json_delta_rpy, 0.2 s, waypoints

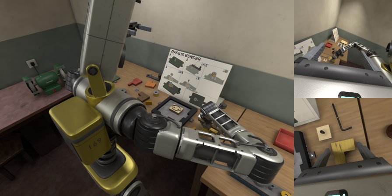R 458 -262 27, 42 -1 -91, -2 -100 0, 85. L 389 141 477, 11 -99 -7, -98 -12 13, 110. Base. Camera -163 -442 702, 54 57 -62, 69 -72 -6

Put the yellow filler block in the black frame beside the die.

{"right": {"position": {"x": 0.1, "y": -0.1, "z": 0.0}, "rotation": {"roll": 0.0, "pitch": 0.0, "yaw": 0.5}, "grip": 0.52}, "base": {"forward": 0.1, "left": 0.0, "turn_left": 0.0}}
